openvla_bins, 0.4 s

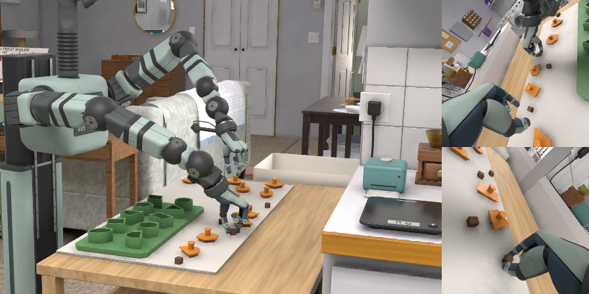R 33 211 1721, -2 98 18, 96 -3 28, 5, tips 13 25 105, 14 50 106, 5 37 62, -8 34 56. L 38 72 1956, -2 98 18, -64 -15 75, 16, tips 12 -20 104, 12 -59 105, 5 -37 62, -9 -34 55. Base. Camera 1305, 2 -98 -18

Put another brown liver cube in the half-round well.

124 114 122 128 130 129 0 129 134 125 128 123 125 128 128 126 128 128 126 128 128 128 128 128 128 51 128 128 128 128 128 128 128 128 128 128 128 128 128 128 128
